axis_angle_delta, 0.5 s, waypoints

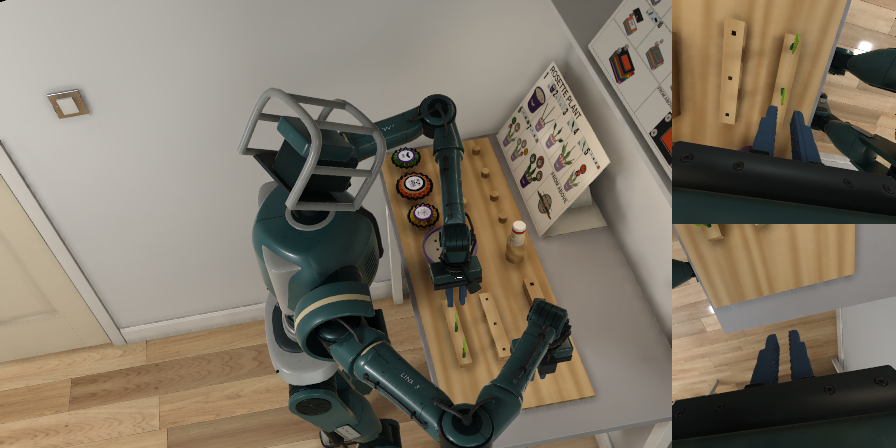R 430 -282 220, 0 0 -100, 100 -1 0, 13. L 328 -26 152, 0 -12 -99, -100 1 0, 17. Base. Camera 49 -960 1609, 2 65 -76, 98 -15 -10

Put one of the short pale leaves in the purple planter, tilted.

left position: 0.2 -0.7 -4.9; rotation: -1.00 -0.08 0.02 0.6
base: 0.0 0.0 0.0
